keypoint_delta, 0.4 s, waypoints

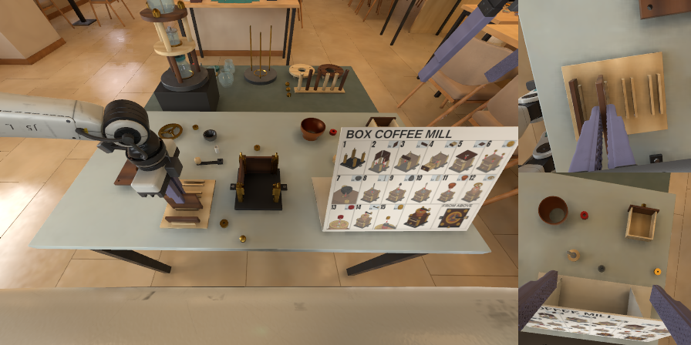R 407 183 378, 0 96 27, 100 0 0, 128. L -222 460 244, -1 100 0, 1 0 100, 7. Base. Head 0 54. Camera 539, 0 81 58, 100 0 0

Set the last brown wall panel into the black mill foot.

R500500500 L511412504500501491503501505 B500500500
